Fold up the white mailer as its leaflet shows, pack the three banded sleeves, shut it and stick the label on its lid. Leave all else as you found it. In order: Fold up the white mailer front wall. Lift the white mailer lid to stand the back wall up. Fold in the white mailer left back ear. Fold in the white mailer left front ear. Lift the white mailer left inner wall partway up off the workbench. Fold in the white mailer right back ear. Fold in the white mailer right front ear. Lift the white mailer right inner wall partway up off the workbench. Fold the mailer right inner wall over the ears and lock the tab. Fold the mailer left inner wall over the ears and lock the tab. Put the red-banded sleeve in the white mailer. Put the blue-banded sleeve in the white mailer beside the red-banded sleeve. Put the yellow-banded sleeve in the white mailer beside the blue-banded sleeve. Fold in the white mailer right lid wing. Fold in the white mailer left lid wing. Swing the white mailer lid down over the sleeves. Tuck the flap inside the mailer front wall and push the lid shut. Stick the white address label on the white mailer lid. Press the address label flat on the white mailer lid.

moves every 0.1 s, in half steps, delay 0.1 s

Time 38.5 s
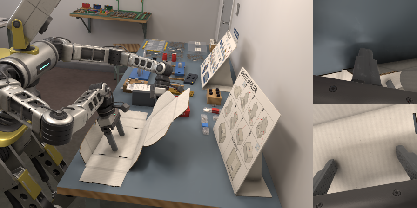C526 R476669512535593496489500401100e440616444 L513663555495588452489452413000e458617624

L476500504497500501500
L451496504495502502500
L431484499487502503500e468500560
L423476488480500504500
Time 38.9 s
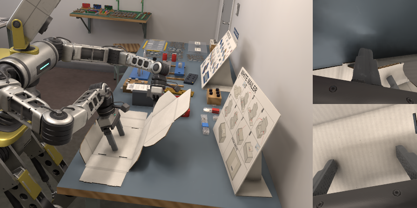C526 R476669512535593496489500401100e440616444 L507662555494586450489450414000e456618629

L428476466478500504500
L439482443479502503500
L460496428486502502500
L482508428
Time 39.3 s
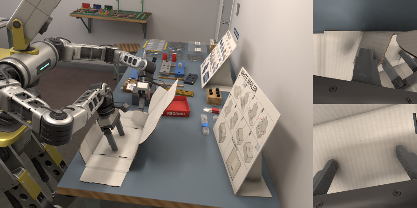C526 R476669512535593496489500401100e440617444 L492657548493578438490438423000e450620638

L503518432
L518526442
L531530455
L533528470501500503500
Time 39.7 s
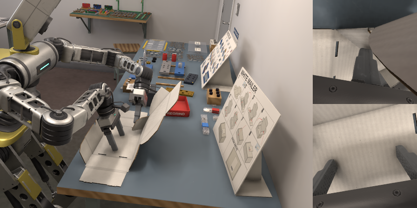C526 R476669512535593496489500401100e440617444 L491660534492577436490436424000e455623629

L513508500506500505500
L485486530509500509500e497476519
L461474561511500510500
L445474578512502513500
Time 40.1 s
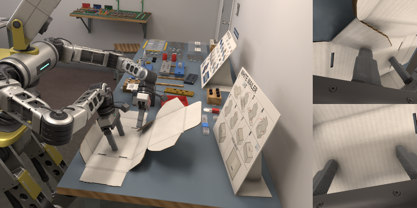C526 R476669512535594496489500401100e440617444 L493662534489578439492438422000e457622626

L437482585513502513500
L437490587513502513500
L436494589512502513500
L436494589512502513500
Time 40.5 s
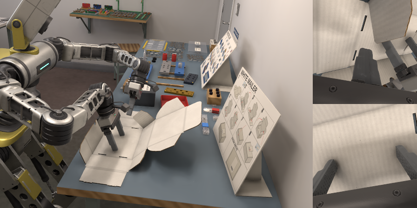C526 R476669512535593496489500401100e440617444 L480657551482582446496445417000e449618640

L431496584512502513500
L424498576512502513500
L411506552
L405516520e447486538
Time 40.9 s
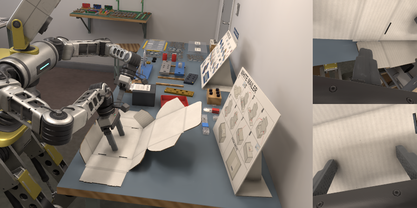C526 R476669512535593496489500401100e440617444 L462656570474585454500452412000e433614656

L428532473501500503500e486504511
L466542443e529518479
L517530448494500499500e534524472
L557506470487498496500e521516479
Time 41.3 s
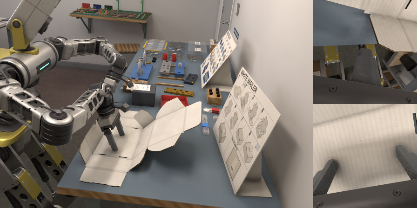C526 R476669512535593496489500401100e440617444 L449662565474585454501453412000e433615656

L577484476481496497500e520508483
L580476466479494501500e528506476
L568476445479494503500
L550482427479496503500
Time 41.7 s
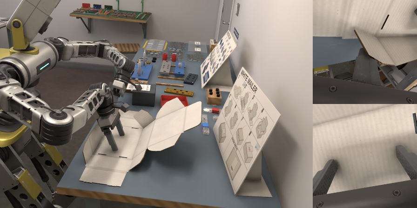C526 R476669512535593496489500401100e440617444 L463660559476579444502443418000e438618651

L526494421486498502500
L505506427
L487518437498498499500
L472526448
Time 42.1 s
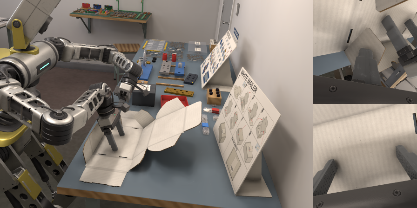C526 R476669512535593496489500401100e440616444 L469658543476573436504435424000e447622641

L462530463
L464526478
L490508502
L523488525
